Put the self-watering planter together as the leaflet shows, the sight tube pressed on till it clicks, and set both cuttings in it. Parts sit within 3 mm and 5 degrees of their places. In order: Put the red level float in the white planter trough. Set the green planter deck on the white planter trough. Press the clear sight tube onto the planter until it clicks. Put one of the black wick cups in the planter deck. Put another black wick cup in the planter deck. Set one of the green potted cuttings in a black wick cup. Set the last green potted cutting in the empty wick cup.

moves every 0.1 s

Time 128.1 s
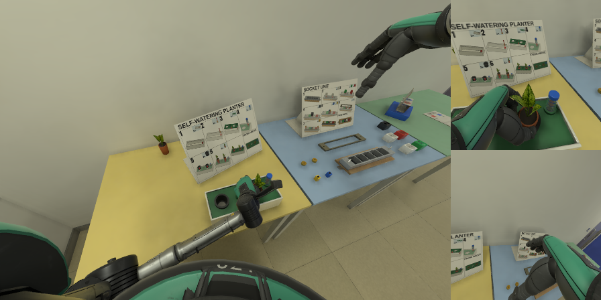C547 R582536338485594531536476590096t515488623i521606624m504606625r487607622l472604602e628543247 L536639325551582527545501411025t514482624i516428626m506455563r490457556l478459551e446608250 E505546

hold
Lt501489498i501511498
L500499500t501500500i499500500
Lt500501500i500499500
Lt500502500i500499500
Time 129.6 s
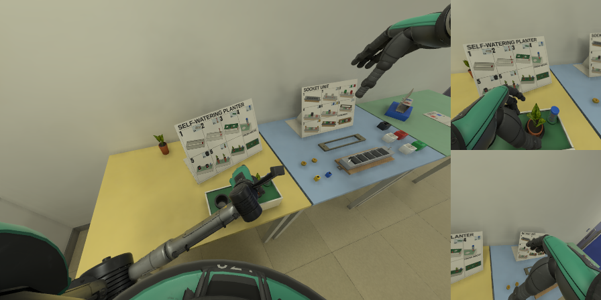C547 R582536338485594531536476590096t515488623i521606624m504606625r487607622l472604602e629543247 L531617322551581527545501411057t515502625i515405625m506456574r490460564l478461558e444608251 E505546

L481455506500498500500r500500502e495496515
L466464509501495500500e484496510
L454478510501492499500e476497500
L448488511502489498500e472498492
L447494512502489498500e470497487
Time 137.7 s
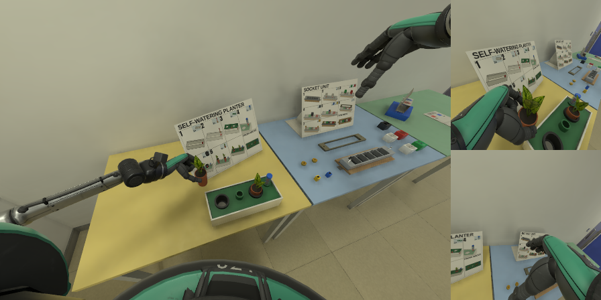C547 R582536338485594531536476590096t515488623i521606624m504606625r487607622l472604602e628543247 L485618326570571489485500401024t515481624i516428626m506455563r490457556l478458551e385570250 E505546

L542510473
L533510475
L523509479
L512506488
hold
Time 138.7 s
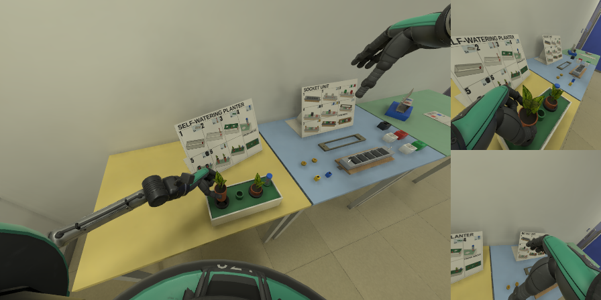C547 R582536338485594531536476590096t515488623i521606624m504606625r487607622l472604602e628543247 L500623315569571487482500402024t516481624i516428626m506455563r490457556l478458551e393583246 E505546

L502508494
hold
L500501499
hold
hold
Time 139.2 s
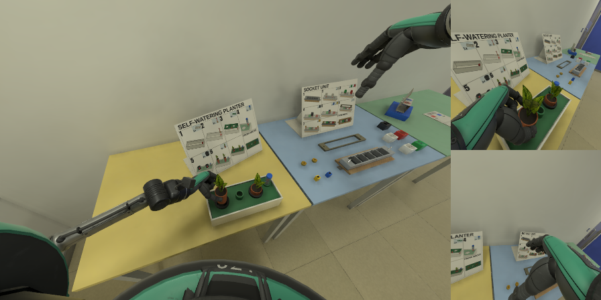C547 R582536338485594531536476590096t515488623i521606624m504606625r487607622l472604602e628543247 L501625314569571487482500402024t516481624i516428626m506455563r490457556l478458551e394584245 E505546

L501505500
L501511500
L501514499
L500514499
L500516500
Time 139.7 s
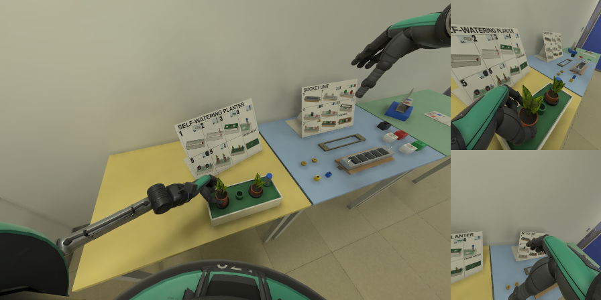C547 R582536338485594531536476590096t515488623i521606624m504606625r487607622l472604602e628543247 L501631314569571487482500402024t516481624i516428626m506455563r490457556l478458551e395586244 E505546

L500519500
L500520500
L500518500
L500511500
hold
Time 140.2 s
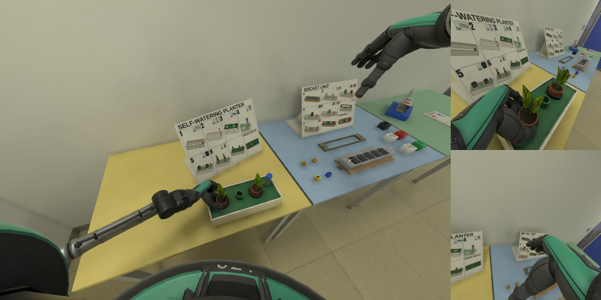C547 R582536338485594531536476590096t515488623i521606624m504606625r487607622l472604602e628543247 L501640314570571487482500402024t516481624i516428626m506455563r490457556l478458551e398589244 E505546

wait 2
Lt501490499i500511498
L500498500t501500500i500501500
Lt500501500i500499500
Lt500501500i501498500
Lt500501500i501498500
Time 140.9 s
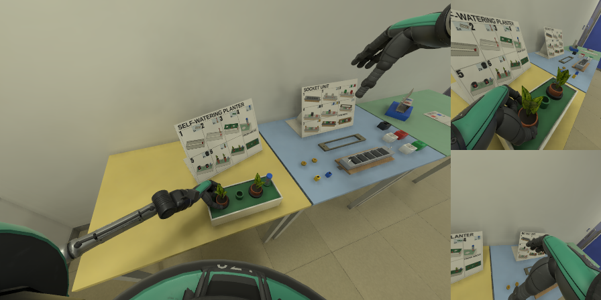C547 R582536338485594531536476590096t515488623i521606624m504606625r487607622l472604602e628543247 L501639314570571487482500402028t516483625i516426626m506455563r490457556l478458551e398589244 E505546

Lt500502500i500498500
Lt500507500i500492500m500501504r500502504l500501501
L499498500t499512500i499487500m500502507r500501503l501503503
L493487501i499488500m500501509r500502507l501502505
L487476503r500500504l500501503e484481505
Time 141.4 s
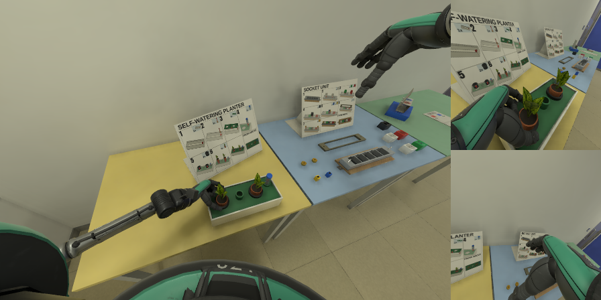C547 R582536338485594531536476590096t515488623i521606624m504606625r487607622l472604602e628543247 L500637314570571488482500402043t515494625i515414626m506457569r490458560l479461554e396587244 E505546

L480471508m500499504r500500504l500500502e479474509
L474471514r500500502l500500502e477468512
L468475521500500500500m500500502r500500502e477462515
L462478528m500500501r500500502
L458480531l501500502
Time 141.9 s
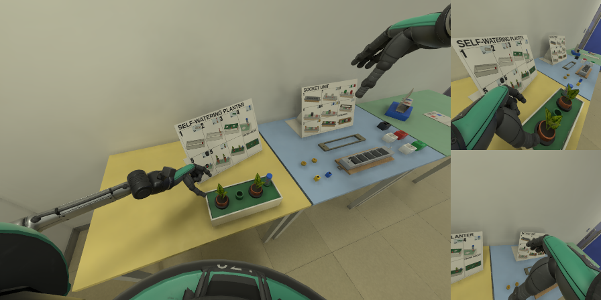C547 R582536338485594531536476590096t515488623i521606624m504606625r487607622l472604602e628543247 L485624323569571488482500402047t515496625i515411626m506457574r490459565l478461558e385569251 E505546

L457480532r500501501
L459480530r500501501
L463481527l500500501
L470485522
L477488517
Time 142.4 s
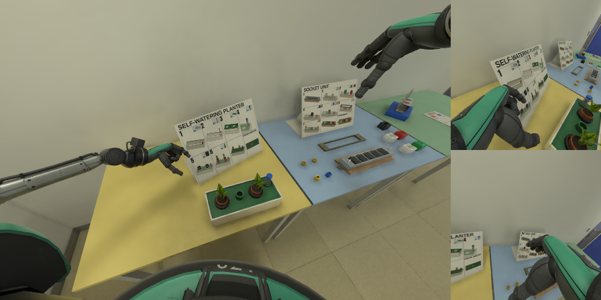C547 R582536338485594531536476590096t515488623i521606624m504606625r487607622l472604602e628543247 L465614338569571487482500402047t515496625i515411626m506457574r490460566l479461560e381556254 E505546

L487494509
L496498503
hold
hold
hold
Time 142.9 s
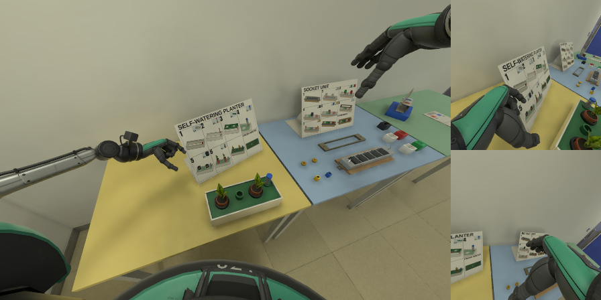C547 R582536338485594531536476590096t515488623i521606624m504606625r487607622l472604602e628543247 L461612341569571487482500402047t515496625i515411626m506457574r490460566l479461560e380556254 E505546

hold
hold
hold
hold
hold
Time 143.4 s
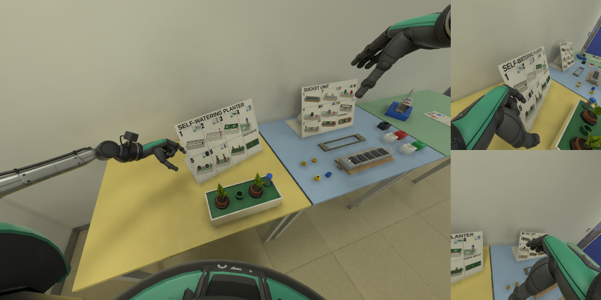C547 R582536338485594531536476590096t515488623i521606624m504606625r487607622l472604602e628543247 L461612341569571487482500402047t515496625i515411626m506457574r490460566l479461560e380556254 E505546

done
